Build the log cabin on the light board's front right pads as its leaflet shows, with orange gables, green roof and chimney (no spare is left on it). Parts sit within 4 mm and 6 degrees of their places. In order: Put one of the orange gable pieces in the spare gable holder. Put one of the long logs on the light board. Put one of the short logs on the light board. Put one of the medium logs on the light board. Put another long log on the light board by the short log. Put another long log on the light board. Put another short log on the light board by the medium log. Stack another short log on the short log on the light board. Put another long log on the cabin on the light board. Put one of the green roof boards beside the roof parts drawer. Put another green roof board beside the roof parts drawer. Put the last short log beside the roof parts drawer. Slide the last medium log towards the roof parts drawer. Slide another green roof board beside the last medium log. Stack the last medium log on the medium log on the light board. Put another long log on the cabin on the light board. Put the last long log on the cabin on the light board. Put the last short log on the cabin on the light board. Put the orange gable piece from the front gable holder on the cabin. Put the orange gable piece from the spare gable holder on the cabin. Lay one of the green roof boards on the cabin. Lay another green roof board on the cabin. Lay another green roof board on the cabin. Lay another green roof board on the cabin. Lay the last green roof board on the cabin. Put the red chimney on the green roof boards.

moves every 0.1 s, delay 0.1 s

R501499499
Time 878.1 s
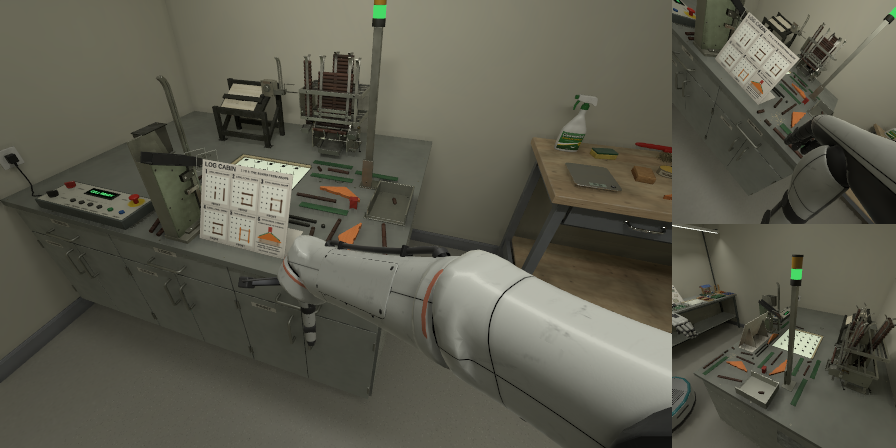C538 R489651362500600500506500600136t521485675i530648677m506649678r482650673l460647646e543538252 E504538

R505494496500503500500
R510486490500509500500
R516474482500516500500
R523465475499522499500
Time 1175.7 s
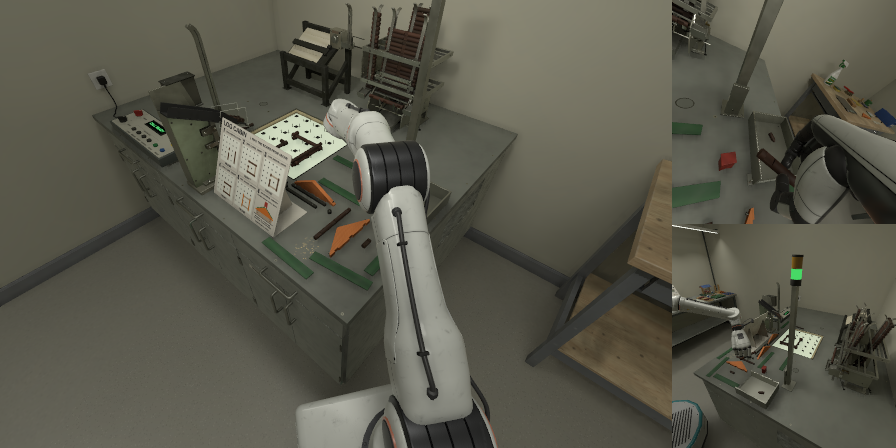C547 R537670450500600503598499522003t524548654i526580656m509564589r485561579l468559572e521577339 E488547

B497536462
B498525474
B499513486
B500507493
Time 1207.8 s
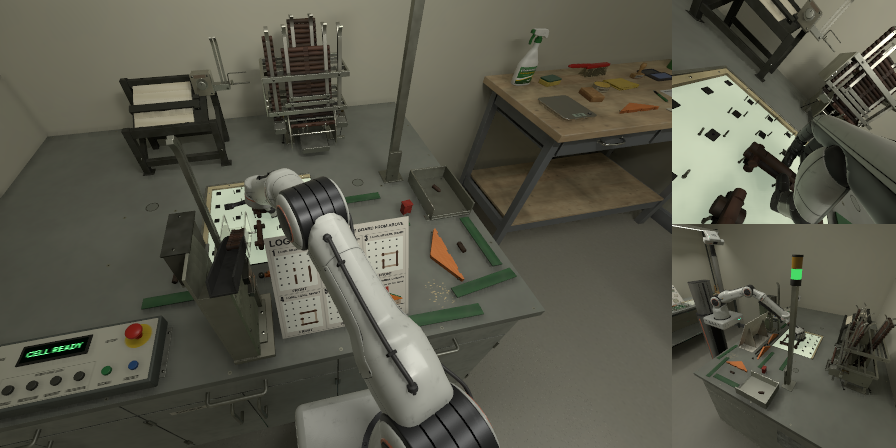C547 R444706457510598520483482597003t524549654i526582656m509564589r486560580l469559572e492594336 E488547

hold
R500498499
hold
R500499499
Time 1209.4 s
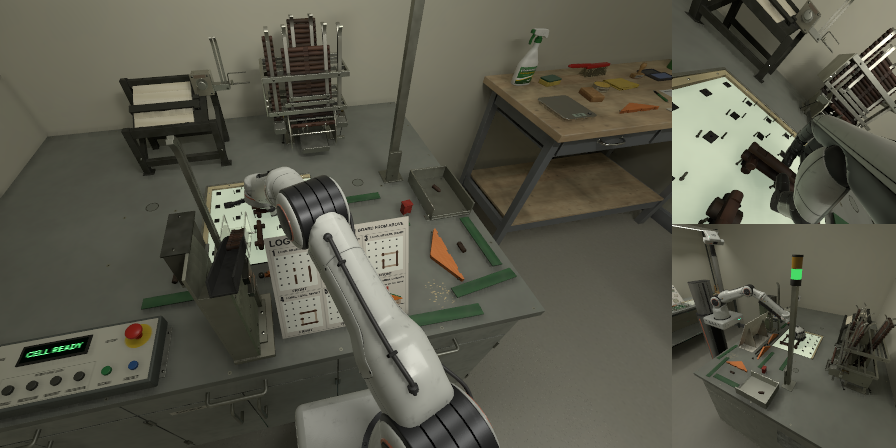C547 R444704457510598520483482597003t524549654i526582656m509564589r486560580l469559572e492593336 E488547

hold
R501498500
hold
hold
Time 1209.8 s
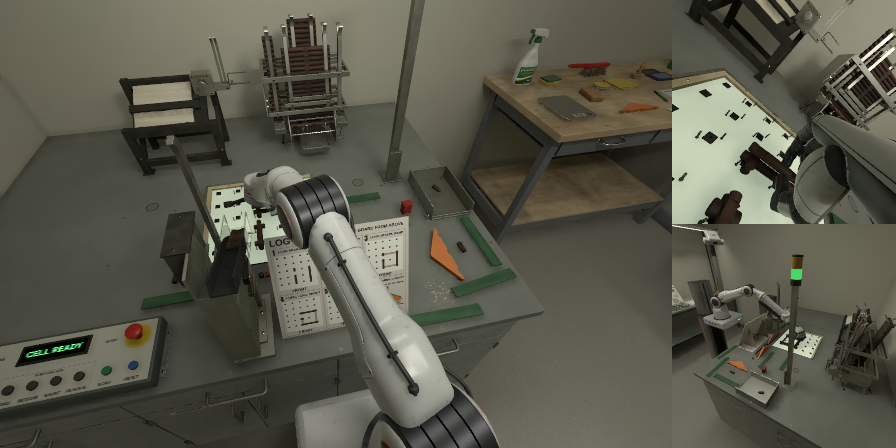C547 R444703457510598520483482597003t524549654i526582656m509564589r486560580l469559572e492592336 E488547

R501502500
R501504501
R501506500
R501505499
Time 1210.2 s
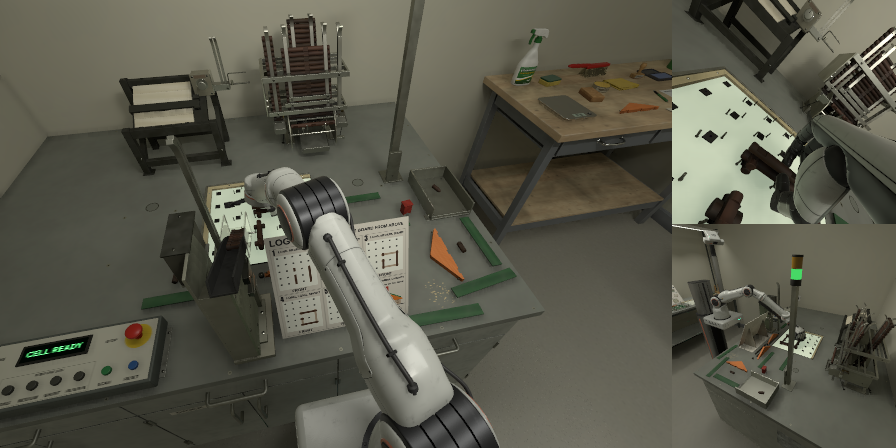C547 R444705457510598519483483597003t524549654i526582656m509564589r486560580l469559572e492594336 E488547

R501502499
hold
hold
R501499500501502499500
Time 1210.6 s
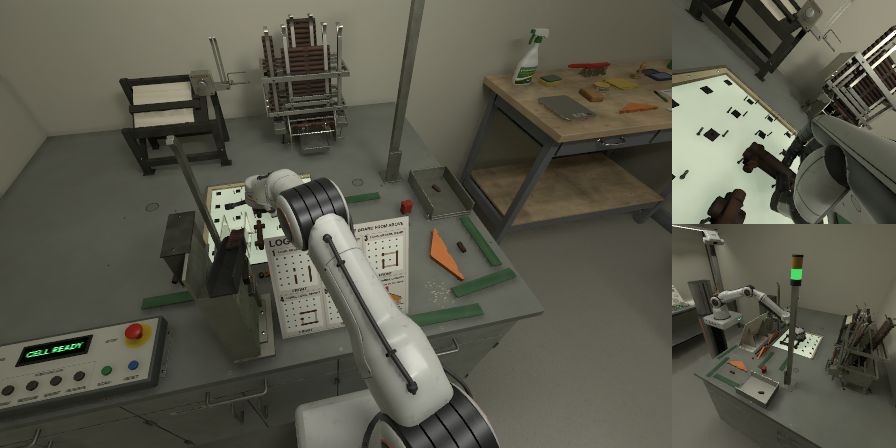C547 R444706457510598520483482597003t524549654i526582656m509564589r486560580l469559572e492594337 E488547

R501498500
R501498499500501499500
hold
hold
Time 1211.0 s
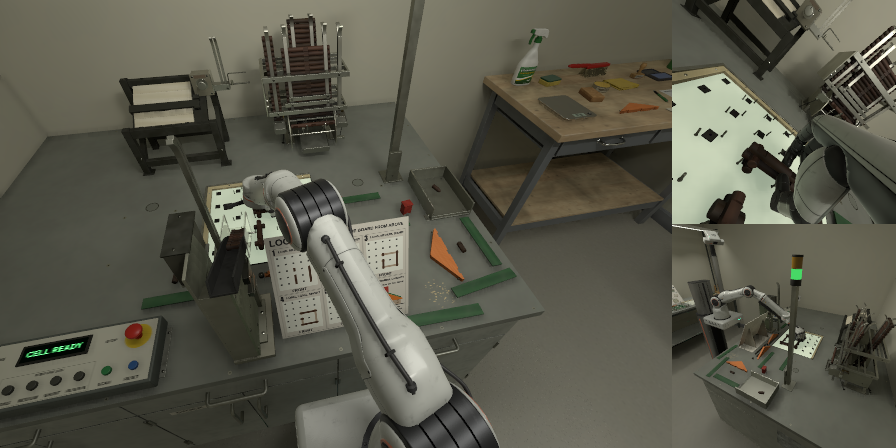C547 R444706457512597520485482597003t524549654i526582656m509564589r486560580l469559572e491595336 E488547

hold
hold
R500499499
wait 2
R502500499
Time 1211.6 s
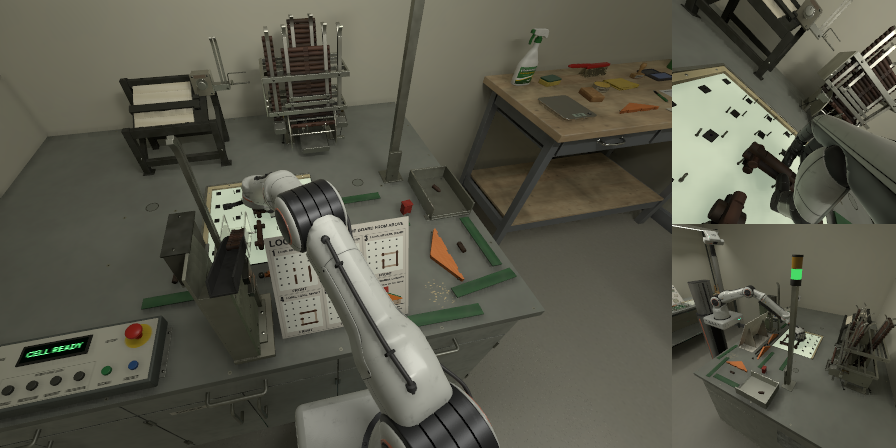C547 R444706457512597520485482597003t524549654i526582656m509564589r486560580l469559572e491595336 E488547

hold
hold
hold
hold
hold
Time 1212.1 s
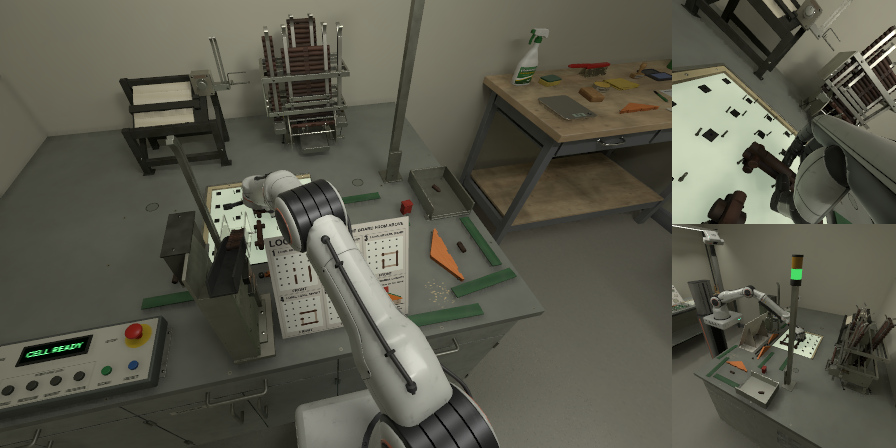C547 R444706457512597520485482597003t524549654i526582656m509564589r486560580l469559572e491595336 E488547

R501500500
hold
hold
hold
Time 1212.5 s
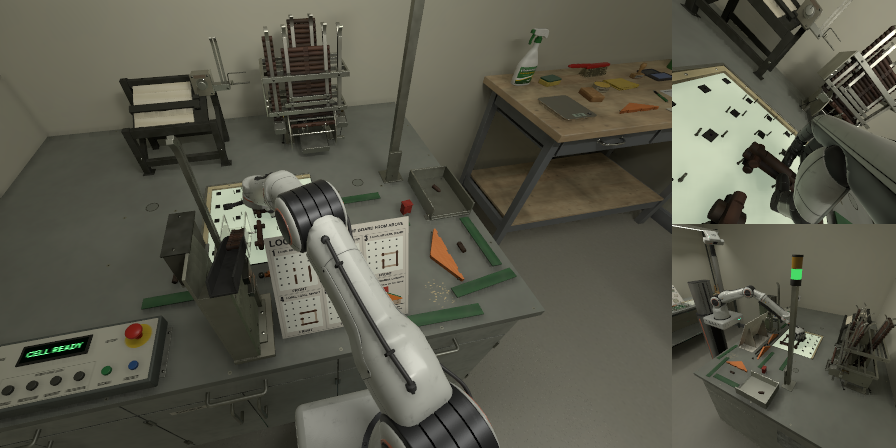C547 R444706458512597520485482597003t524549654i526582656m509564589r486560580l469559572e491595337 E488547

hold
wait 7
Rt502507498m500500499r500501499
hold
hold
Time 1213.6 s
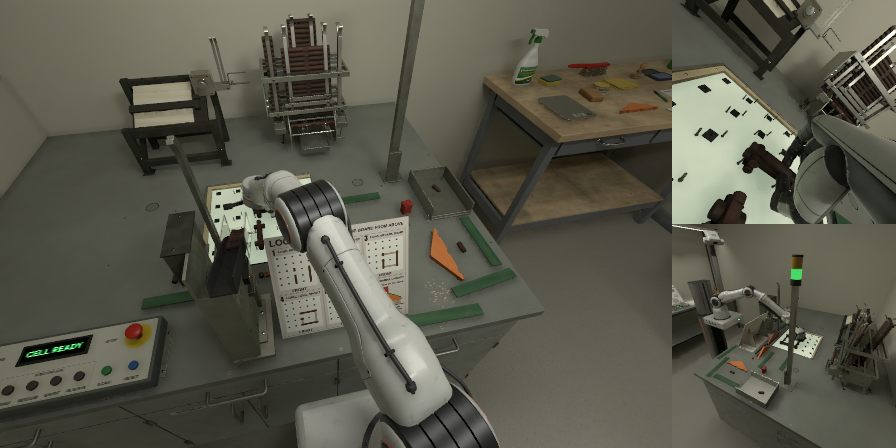C547 R444706458512597520485482597003t525549654i526582656m509564589r486560580l469559572e491595337 E488547

hold
hold
hold
hold
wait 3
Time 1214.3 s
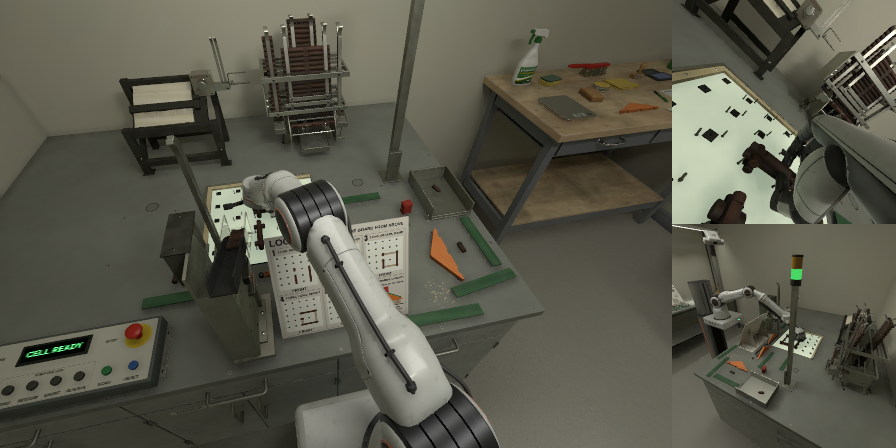C547 R444706458512597520485482597003t525549654i526582656m509564589r486561579l469559572e491595337 E488547

hold
hold
hold
hold
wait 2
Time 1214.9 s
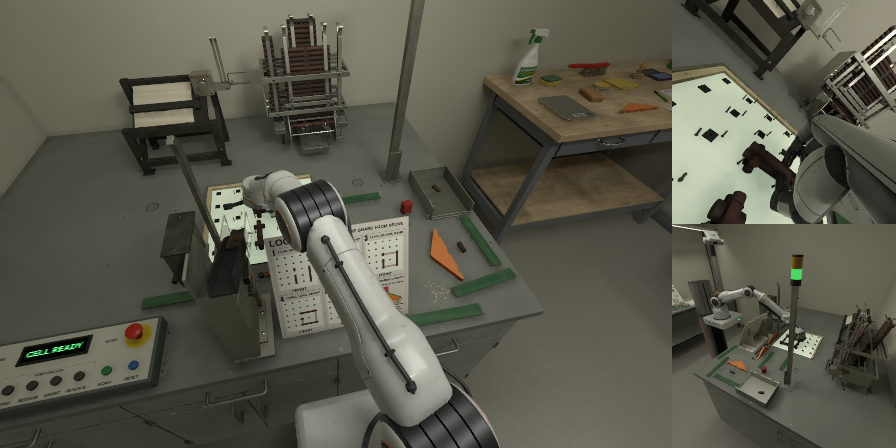C547 R444706458512597520485482597003t525549654i526582656m509564589r486561579l469559572e491595337 E488547

hold
hold
hold
hold
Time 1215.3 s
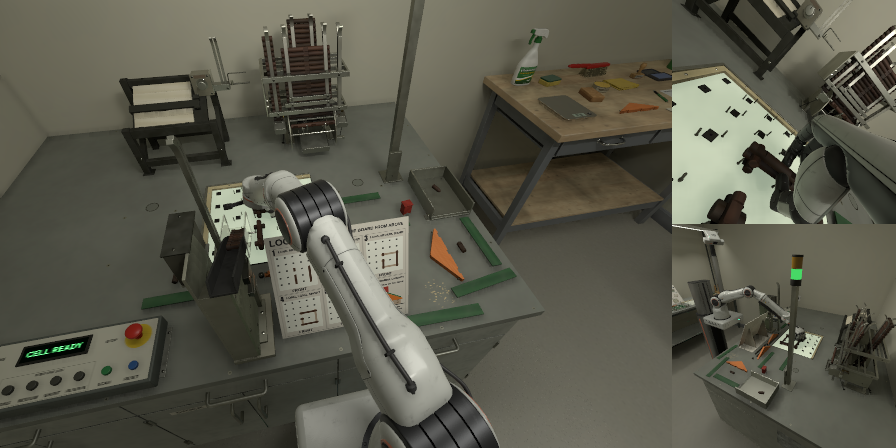C547 R444706458512597520485482597003t525549654i526582656m509564589r486561579l469559572e491595337 E488547

hold
hold
hold
hold
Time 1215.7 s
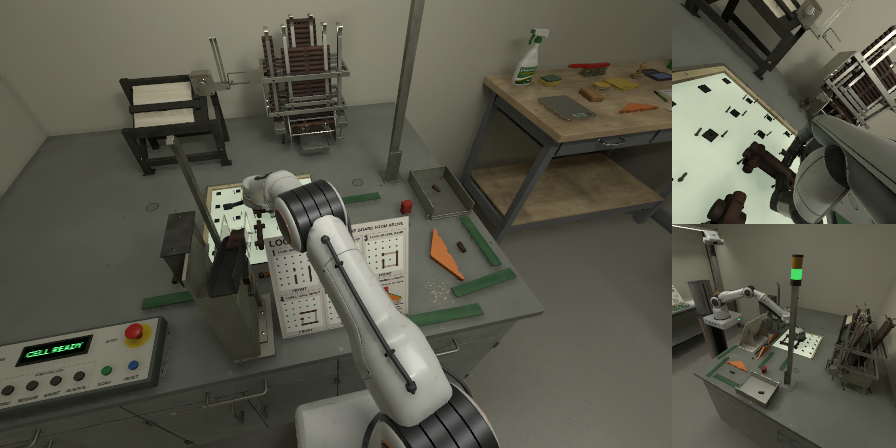C547 R444706458512597520485482597003t525549654i526582656m509564589r486561579l469559572e491595337 E488547

hold
hold
hold
hold
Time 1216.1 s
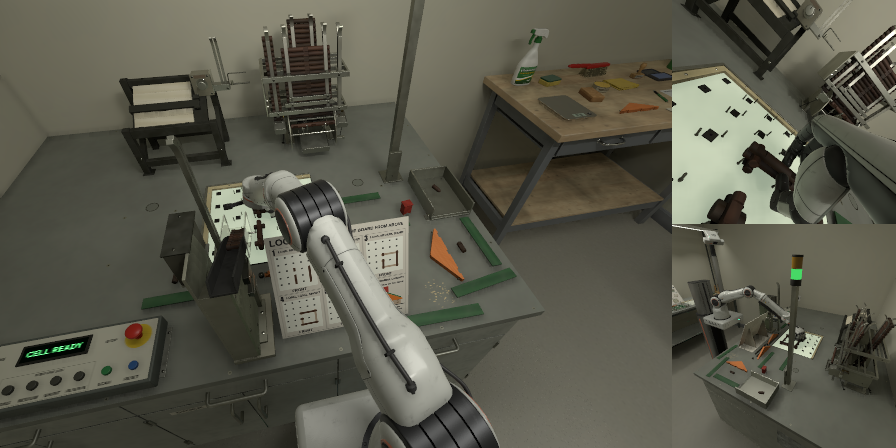C547 R444706458512597520485482597003t525549654i526582656m509564589r486561579l469559572e491595337 E488547

hold
hold
hold
hold
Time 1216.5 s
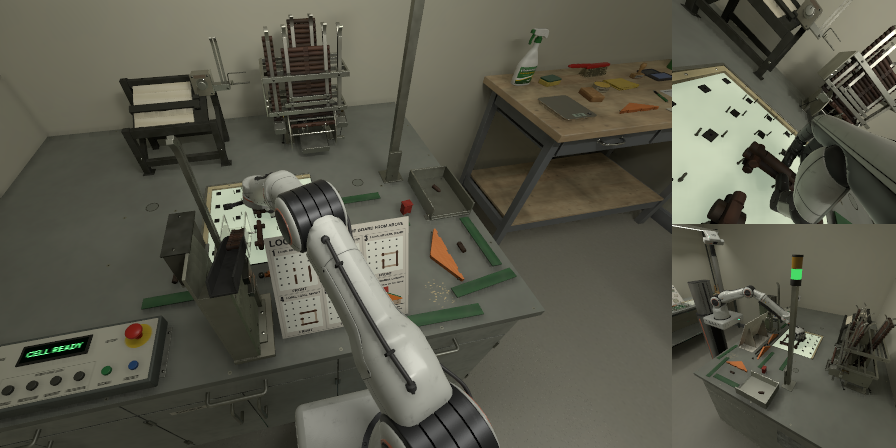C547 R444706458512597520485482597003t525549654i526582656m509564589r486561579l469559572e491595337 E488547

hold
hold
hold
hold
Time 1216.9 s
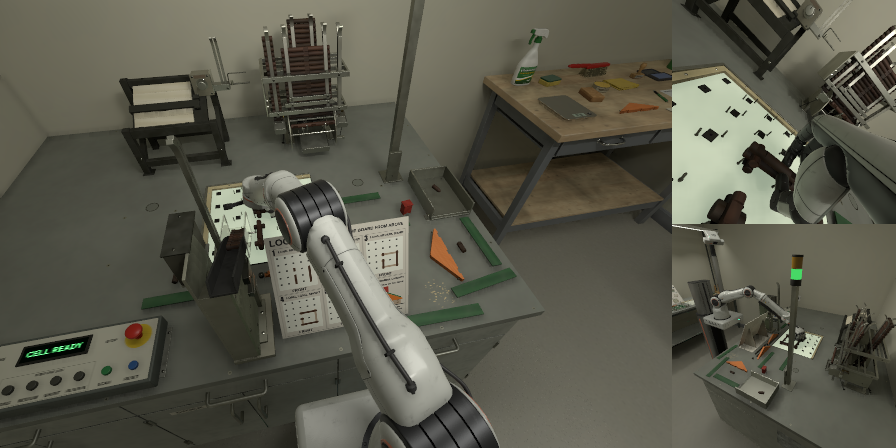C547 R444706458512597520485482597003t525549654i526582656m509564589r486561579l469559572e491595337 E488547

hold
hold
hold
hold
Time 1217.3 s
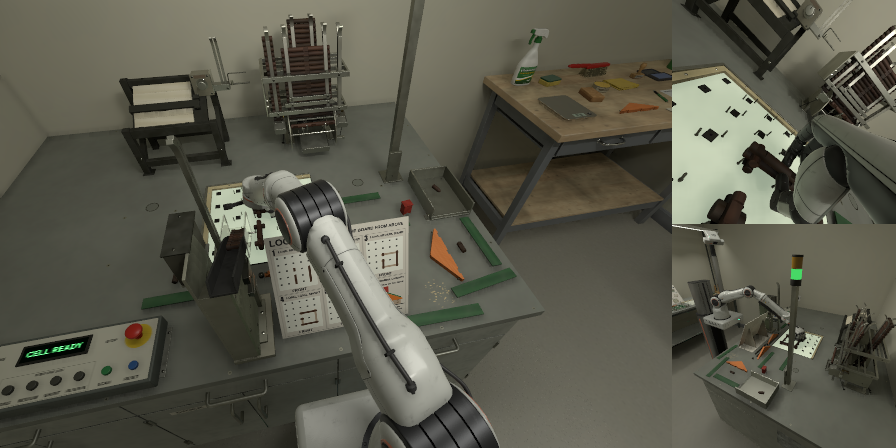C547 R444706458512597520485482597003t525549654i526582656m509564589r486561579l469559572e491595337 E488547

hold
hold
hold
hold
hold
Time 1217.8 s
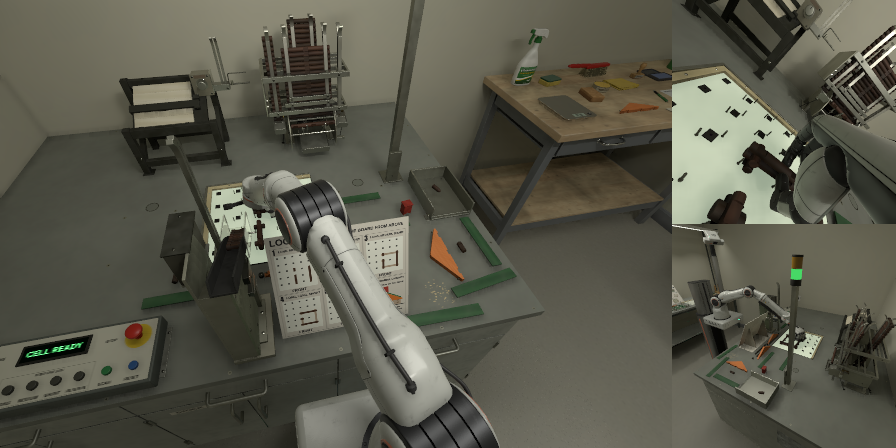C547 R444706458512597520485482597003t525549654i526582656m509564589r486561579l469559572e491595337 E488547

hold
hold
hold
hold
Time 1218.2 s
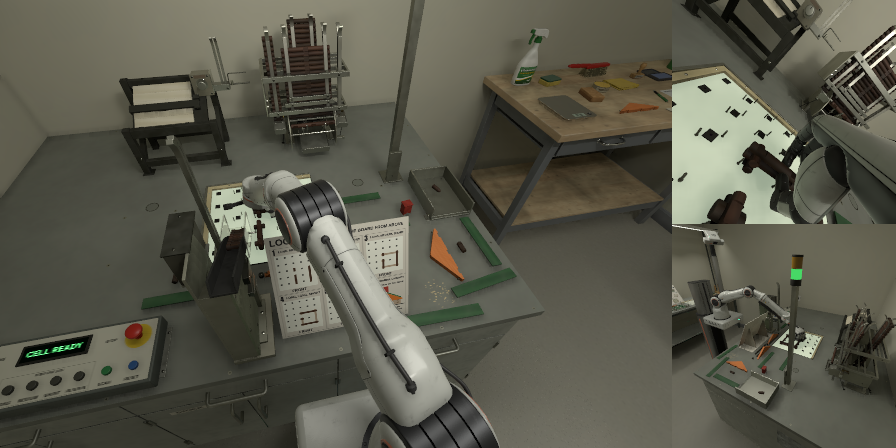C547 R444706458512597520485482597003t525549654i526582656m509564589r486561579l469559572e491595337 E488547

hold
hold
hold
hold
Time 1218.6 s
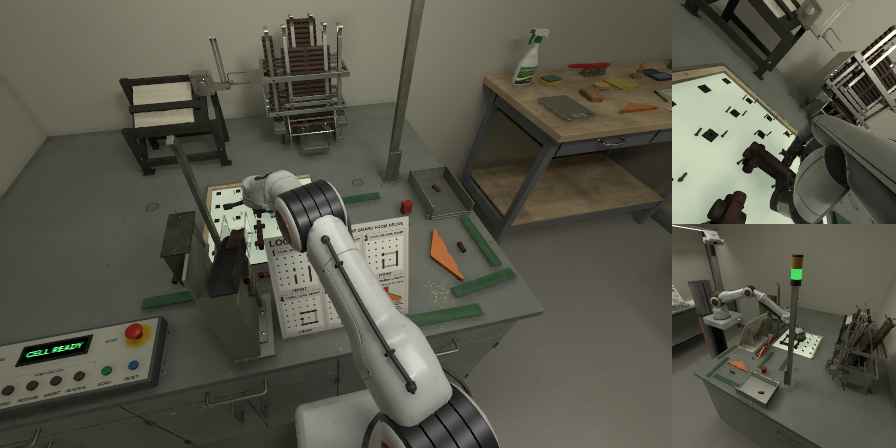C547 R444706458512597520485482597003t525549654i526582656m509564589r486561579l469559572e491595337 E488547

hold
hold
hold
hold
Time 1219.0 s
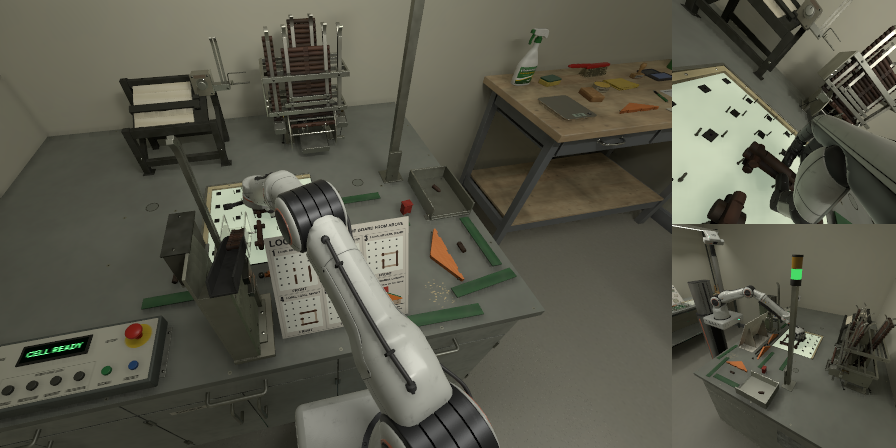C547 R444706458512597520485482597003t525549654i526582656m509564589r486561579l469559572e491595337 E488547

Rt501507497i501494498
Rt500503498i500497499
Rt500499500i500499500
Ri500501500
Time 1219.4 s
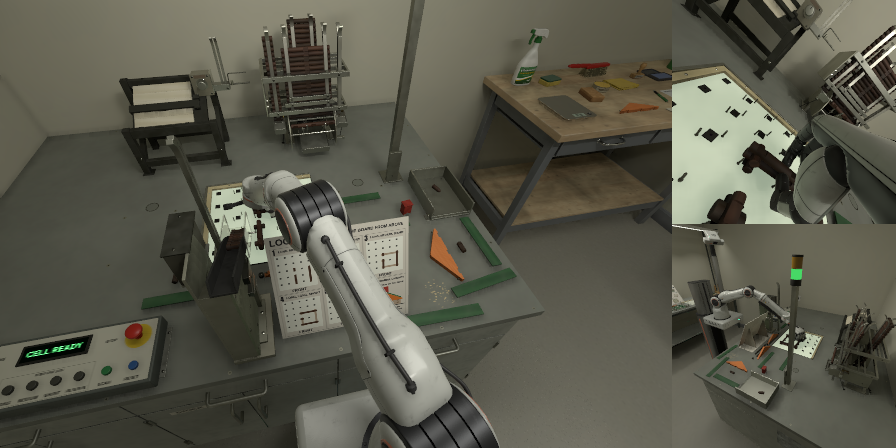C547 R444706458512597520485482597003t525549654i526583656m509564589r486561579l469559572e491595337 E488547

Rt500498500i500502499
Rt501498500i500503500
Rt500497500i499503500
Rt500495500i499506500m500498507r500497504l500499502
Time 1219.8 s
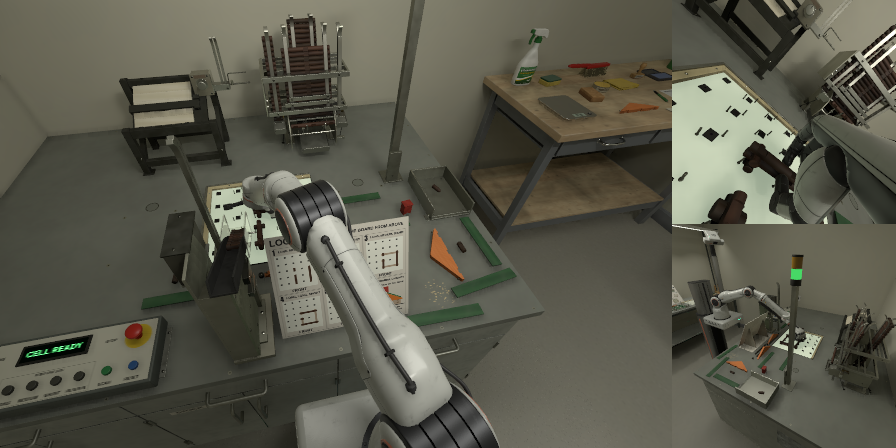C547 R444707458512597520485482597007t525546654i525585656m509564589r486561579l469559572e491596336 E488547

R501498499t499497500i499505500m500499508r500497509l501497507
Rm500499508r500498507l501498505
Rm499500509r500499504l501498508
Rm499500508r500500503
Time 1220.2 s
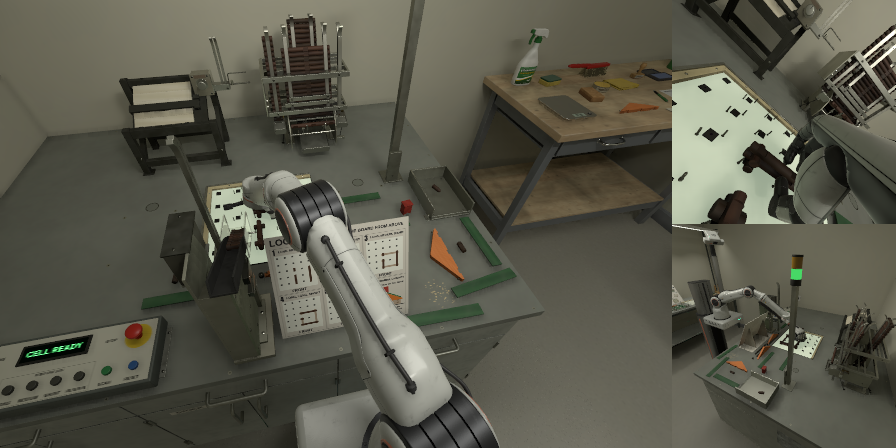C547 R444706458512597520485482597012t524543654i525591656m509563597r486558587l469557578e491595336 E488547

Rm500500503l501499506
R501493499m500500503r500500503l501500503
R501483499r500500503
R499472496499500500500r500500503l500500501
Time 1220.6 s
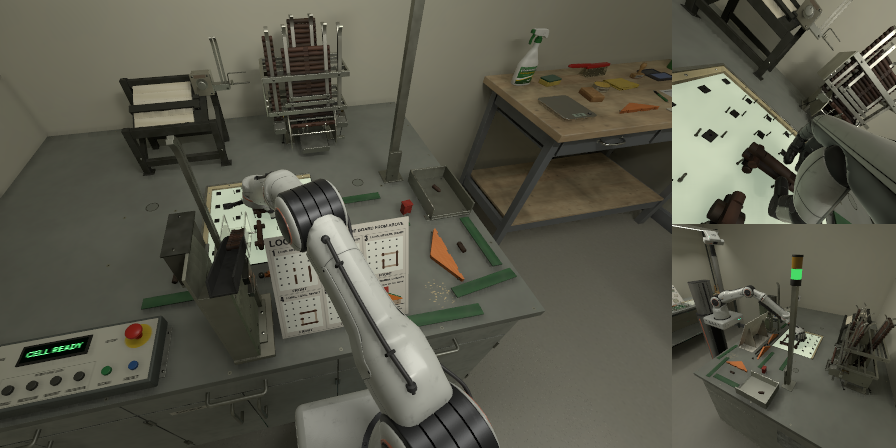C547 R444705457512597520485482597012t524543654i524591656m509562603r486557590l470556584e491595336 E488547

R495464492498499499500m500500502r500500503
R489456484496497499500
R484449475493496499500m500500501
R482444469491495499500
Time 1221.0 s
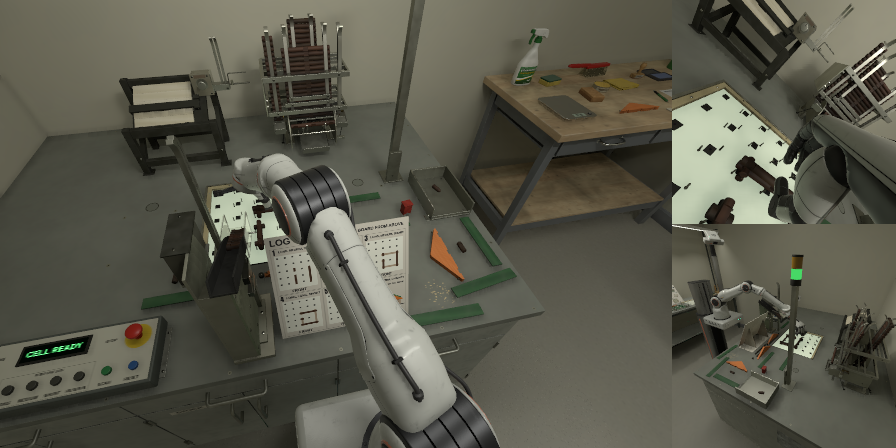C547 R441688453512598517482486597012t524543654i524591656m509562605r486557593l469556584e492585332 E488547

R482443466489495500500
R485442466488495502500
R486442466487494503500
R485441467487494503500
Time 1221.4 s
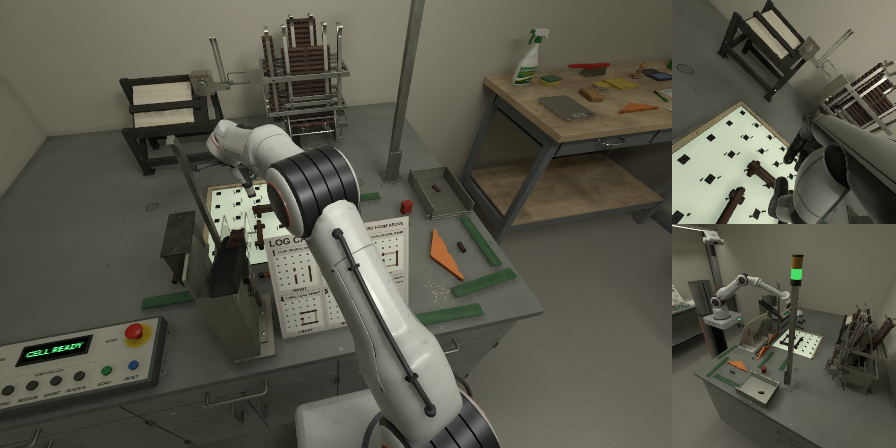C547 R433664438511599504474499597012t524543654i524591656m509562605r486557594l470556584e494571323 E488547

R483442467487493503500
R480443467489493502500
R476446466491492500500
R471451462493492498500
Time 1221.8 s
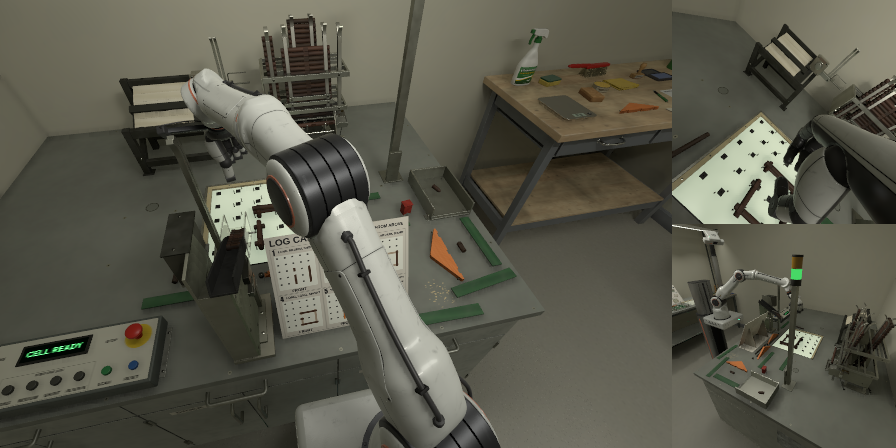C547 R425640423508599490465512593012t524543654i524591656m509562605r486557594l470556584e496563317 E488547

R468456457495493496500
R466467451498494494500
R464480446501495492500
R464494441504495491500
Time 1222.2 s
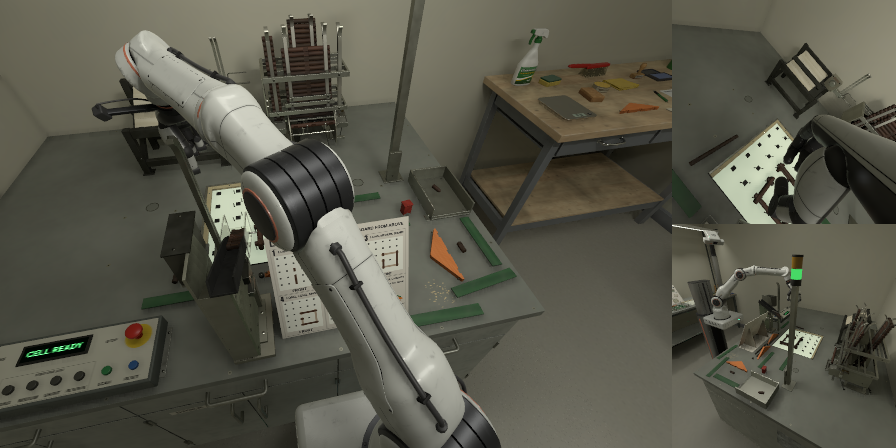C547 R411624404516598488457518588012t524543654i524591656m509562605r486557594l470556584e491561311 E488547

R466505438508495491500
R472513437510494494500
R479516439511491498500
R486516440510490502500
